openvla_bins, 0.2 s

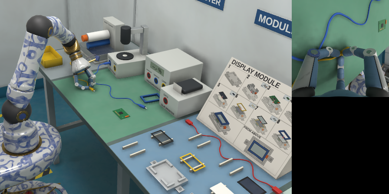R -264 -44 1661, 40 91 11, -21 21 -95, 9, tips 0 -10 133, 13 8 133, -10 7 134. Base. Camera 847, 6 -85 -52

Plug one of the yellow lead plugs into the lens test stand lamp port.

128 127 128 128 128 128 0 128 130 126 126 127 126 130 127 126 128 128 128
